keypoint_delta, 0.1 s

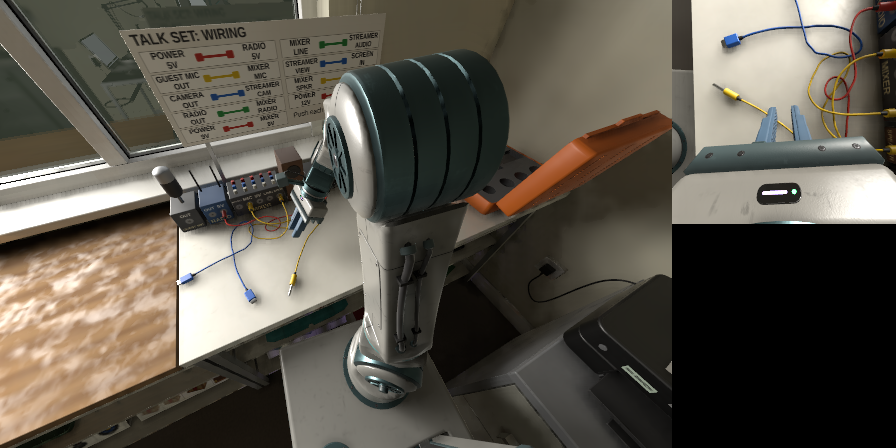R -112 471 391, -45 87 -20, -44 -2 90, 20. Base. Camera 547, 0 75 66, 100 0 0

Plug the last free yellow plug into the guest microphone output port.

R491501484527500478509500466 B500500500
